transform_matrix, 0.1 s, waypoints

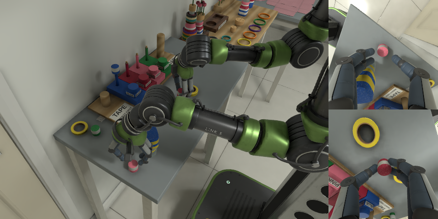R 438 12 54, 0 0 -100, -85 53 0, 19, tips 0 -18 144, 12 18 146, -12 18 146. L 411 352 61, 0 0 -100, 86 50 0, 37, tips 0 27 145, 12 -27 147, -12 -27 147. Base. Camera 135 650 689, 35 -59 -72, -84 -53 3
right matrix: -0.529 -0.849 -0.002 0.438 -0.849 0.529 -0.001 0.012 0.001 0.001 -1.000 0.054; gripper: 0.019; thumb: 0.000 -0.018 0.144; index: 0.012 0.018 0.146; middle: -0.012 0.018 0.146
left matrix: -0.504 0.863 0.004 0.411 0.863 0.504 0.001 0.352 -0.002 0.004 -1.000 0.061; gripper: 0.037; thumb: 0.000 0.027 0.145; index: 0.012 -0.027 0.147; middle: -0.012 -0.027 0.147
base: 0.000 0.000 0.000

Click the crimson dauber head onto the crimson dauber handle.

right matrix: -0.722 -0.692 -0.017 0.559 -0.692 0.722 0.011 0.028 0.004 0.020 -1.000 0.106; gripper: 0.005; thumb: 0.000 0.006 0.133; index: 0.012 -0.003 0.137; middle: -0.012 -0.003 0.137
left matrix: -0.507 0.862 0.003 0.411 0.862 0.507 0.002 0.352 0.001 0.004 -1.000 0.061; index: 0.012 -0.026 0.147
base: 0.000 -0.001 0.000
